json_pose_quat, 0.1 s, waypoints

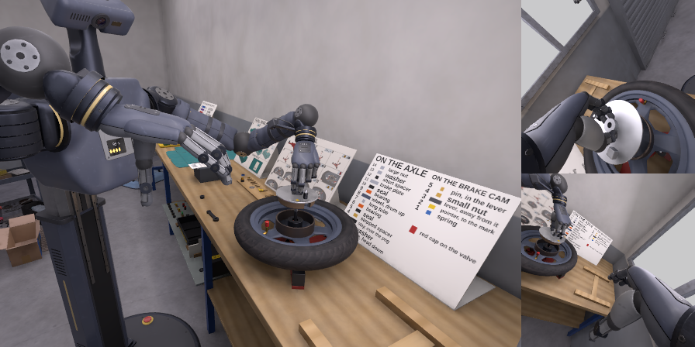R 470 -241 367, 21 15 -97, 79 55 26, 96, tips 15 -11 124, 21 103 125, 4 105 126, -13 105 122, -28 103 103. L 558 189 209, -1 0 -100, -21 98 0, 19, tips 14 -31 124, 24 -65 125, 6 -65 125, -10 -43 56, -22 -41 51. Base. Camera 694 -568 523, -29 89 -34, 95 32 2
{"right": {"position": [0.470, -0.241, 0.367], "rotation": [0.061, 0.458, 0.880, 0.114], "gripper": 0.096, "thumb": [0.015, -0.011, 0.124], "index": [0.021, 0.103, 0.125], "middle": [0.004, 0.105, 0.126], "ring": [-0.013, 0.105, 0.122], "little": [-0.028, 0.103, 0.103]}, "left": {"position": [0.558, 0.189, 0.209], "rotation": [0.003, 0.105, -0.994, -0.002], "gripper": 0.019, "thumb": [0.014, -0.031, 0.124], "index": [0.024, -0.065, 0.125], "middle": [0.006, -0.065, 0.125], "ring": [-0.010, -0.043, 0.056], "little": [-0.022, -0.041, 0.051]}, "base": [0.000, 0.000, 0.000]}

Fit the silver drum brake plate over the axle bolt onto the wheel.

{"right": {"position": [0.470, -0.241, 0.366], "rotation": [0.063, 0.455, 0.881, 0.114], "thumb": [0.015, -0.011, 0.123], "index": [0.021, 0.105, 0.125], "middle": [0.003, 0.106, 0.126], "ring": [-0.013, 0.106, 0.122], "little": [-0.027, 0.103, 0.103]}, "left": {"position": [0.558, 0.189, 0.207], "rotation": [-0.002, 0.096, -0.995, 0.002], "gripper": 0.004, "thumb": [0.016, -0.059, 0.113], "index": [0.022, -0.051, 0.120], "middle": [0.005, -0.049, 0.118], "little": [-0.021, -0.041, 0.051]}}
